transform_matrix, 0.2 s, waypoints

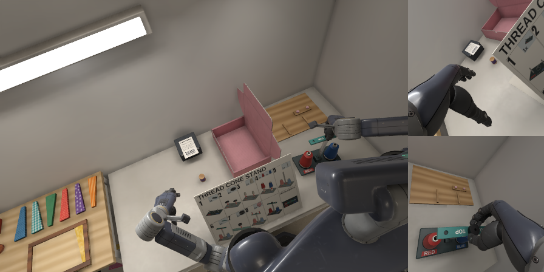R 376 -317 239, 0 0 -100, 75 -66 0, 19, tips 15 28 124, 24 60 125, 7 63 126, -10 42 57, -22 42 51. L 401 380 218, 0 0 -100, -90 43 0, 96, tips 15 12 123, 21 -106 124, 4 -106 125, -13 -107 122, -28 -104 102. Base. Camera 17 249 1151, 56 -10 -82, -41 -89 -18
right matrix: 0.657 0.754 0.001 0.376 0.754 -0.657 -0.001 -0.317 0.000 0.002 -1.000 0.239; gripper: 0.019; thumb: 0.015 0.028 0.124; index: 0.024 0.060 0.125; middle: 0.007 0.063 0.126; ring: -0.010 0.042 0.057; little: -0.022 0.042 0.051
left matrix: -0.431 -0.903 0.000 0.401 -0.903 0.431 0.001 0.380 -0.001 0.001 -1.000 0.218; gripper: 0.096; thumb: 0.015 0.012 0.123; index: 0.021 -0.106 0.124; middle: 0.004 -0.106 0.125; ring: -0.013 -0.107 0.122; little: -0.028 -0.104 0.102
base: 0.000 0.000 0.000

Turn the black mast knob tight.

right matrix: 0.815 0.579 -0.005 0.376 0.579 -0.815 -0.009 -0.317 -0.009 0.004 -1.000 0.239; gripper: 0.004; thumb: 0.016 0.037 0.122; index: 0.023 0.056 0.124; middle: 0.006 0.057 0.124; ring: -0.011 0.042 0.056; little: -0.021 0.041 0.052
left matrix: -0.431 -0.903 0.000 0.401 -0.903 0.431 0.000 0.380 0.000 0.000 -1.000 0.218
base: 0.000 0.000 -0.001
